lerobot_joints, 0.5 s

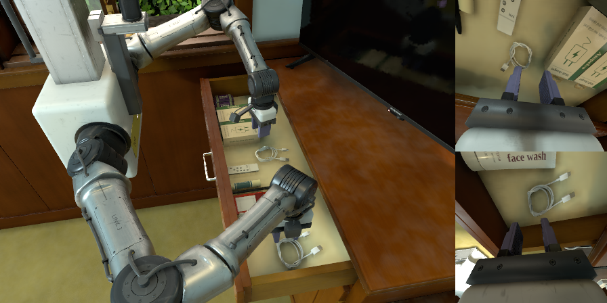R joints 115 70 -114 112 97 -86 130, 458 -391 120, 0 0 -100, 100 0 0, 35. L joints 111 13 -112 100 108 -71 94, 479 -7 108, 0 0 -100, -25 97 0, 35. Torso joints 175. Base. Camera 294 -758 802, 7 69 -72, 99 -13 -3
{"right_j1.pos": 115.1, "right_j2.pos": 69.5, "right_j3.pos": -114.5, "right_j4.pos": 111.6, "right_j5.pos": 97.5, "right_j6.pos": -86.2, "right_j7.pos": 129.8, "right_grip.pos": 38, "left_j1.pos": 111.1, "left_j2.pos": 13.4, "left_j3.pos": -112.0, "left_j4.pos": 99.7, "left_j5.pos": 108.3, "left_j6.pos": -70.8, "left_j7.pos": 93.7, "left_grip.pos": 37, "t1.pos": 175.3, "forward.pos": 0.0, "left.pos": 0.0, "turn_left.pos": 0.0}

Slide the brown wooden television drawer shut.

{"right_j1.pos": 118.8, "right_j2.pos": 69.0, "right_j3.pos": -112.5, "right_j4.pos": 110.5, "right_j5.pos": 100.9, "right_j6.pos": -91.1, "right_j7.pos": 129.4, "right_grip.pos": 38, "left_j1.pos": 118.3, "left_j2.pos": 14.2, "left_j3.pos": -107.0, "left_j4.pos": 116.7, "left_j5.pos": 111.6, "left_j6.pos": -70.2, "left_j7.pos": 103.5, "left_grip.pos": 37, "t1.pos": 175.2, "forward.pos": 0.1, "left.pos": 0.0, "turn_left.pos": 0.0}
